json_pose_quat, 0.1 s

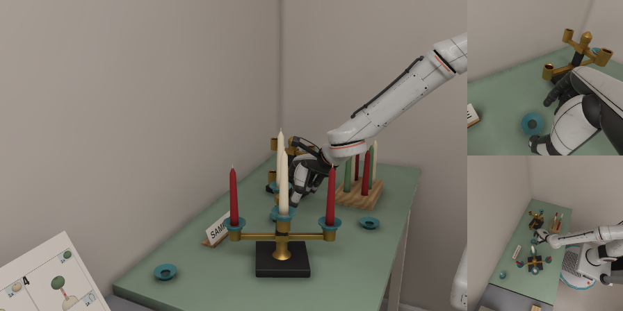R 652 84 65, 34 25 -91, 59 -81 0, 43, tips 21 22 176, 21 111 178, 9 62 105, -14 57 94, -31 56 85. Base. Camera 112 1088 627, 55 -76 -34, -82 -58 -3
{"arm": {"position": [0.652, 0.084, 0.065], "rotation": [0.068, -0.928, -0.302, -0.207], "gripper": 0.043, "thumb": [0.021, 0.022, 0.176], "index": [0.021, 0.111, 0.178], "middle": [0.009, 0.062, 0.105], "ring": [-0.014, 0.057, 0.094], "little": [-0.031, 0.056, 0.085]}, "base": [0.000, 0.000, 0.000]}

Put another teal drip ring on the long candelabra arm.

{"arm": {"rotation": [0.069, -0.928, -0.302, -0.209], "ring": [-0.014, 0.056, 0.093], "little": [-0.030, 0.056, 0.085]}}
